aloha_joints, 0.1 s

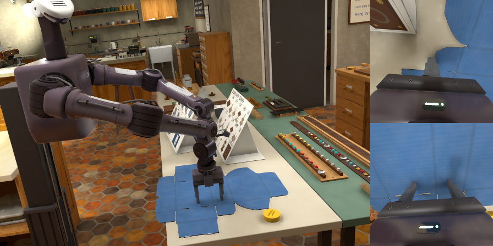R joints 74 16 -105 64 -64 -4 49, 530 -81 15, 0 4 -100, 100 -1 0, 79. L joints 75 23 -105 60 -64 -6 128, 575 184 18, 7 5 -100, 0 -100 -5, 0. Torso joints 859. Base. Camera 450 -1228 687, 2 95 -30, 99 -5 -11
[1.315, 0.396, -1.834, 1.040, -1.115, -0.108, 2.241, 0.00, 1.298, 0.279, -1.828, 1.118, -1.123, -0.067, 0.857, 0.72, 0.859, 0.000, 0.000, 0.000]

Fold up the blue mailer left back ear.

[1.336, 0.400, -1.814, 1.067, -1.142, -0.104, 2.254, 0.00, 1.285, 0.276, -1.834, 1.104, -1.104, -0.065, 0.844, 0.72, 0.858, 0.000, 0.000, -0.001]
